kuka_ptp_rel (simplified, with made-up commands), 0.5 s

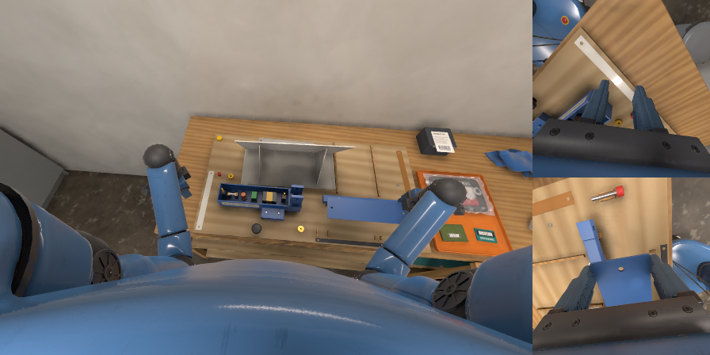R joints 38 3 107 0 -103 -126, 389 -456 959, 10 -7 -99, -99 2 -10, 80. L joints 20 0 110 0 -110 -71, 407 335 957, 0 0 -100, 77 63 0, 36. Torso joints 805. Base. Camera 94 6 1712, 46 4 -89, 9 -100 0

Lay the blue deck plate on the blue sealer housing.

R: PTP_REL {A1 -14.01, A2 -3.33, A3 10.22, A4 -0.31, A5 -6.42, A6 13.62}
R: GRIP(69.8)
L: PTP_REL {A1 0.05, A2 -0.06, A3 0.09, A4 0.02, A5 -0.01, A6 -0.04}
